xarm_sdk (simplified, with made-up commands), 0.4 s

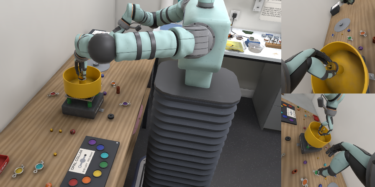R 395 -86 253, 0 0 -100, 82 57 0, 50, tips 13 8 105, 20 71 105, 5 70 105. L 497 94 189, -9 9 -99, -71 69 13, 22, tips 13 -22 104, 20 -57 105, 5 -57 105. Base. Camera 99 1081 822, 10 -82 -57, -98 -17 7
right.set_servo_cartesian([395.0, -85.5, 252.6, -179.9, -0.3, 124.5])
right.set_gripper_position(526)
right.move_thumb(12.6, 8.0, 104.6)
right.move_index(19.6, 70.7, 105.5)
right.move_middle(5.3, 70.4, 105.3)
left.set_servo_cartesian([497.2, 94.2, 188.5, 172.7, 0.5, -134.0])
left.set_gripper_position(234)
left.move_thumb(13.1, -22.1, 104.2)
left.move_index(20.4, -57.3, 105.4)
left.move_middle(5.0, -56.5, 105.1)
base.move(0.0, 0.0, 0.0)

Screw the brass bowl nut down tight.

right.set_servo_cartesian([394.8, -85.8, 252.7, -179.9, -0.2, 124.5])
right.set_gripper_position(524)
right.move_thumb(12.4, 7.9, 104.6)
right.move_index(19.6, 70.9, 105.5)
right.move_middle(5.2, 70.4, 105.2)
left.set_servo_cartesian([497.1, 93.9, 188.1, 172.7, -0.1, -184.7])
left.set_gripper_position(82)
left.move_thumb(13.6, -34.8, 100.9)
left.move_index(19.1, -48.2, 103.2)
left.move_middle(5.0, -50.4, 102.8)
base.move(0.1, 0.0, 0.0)
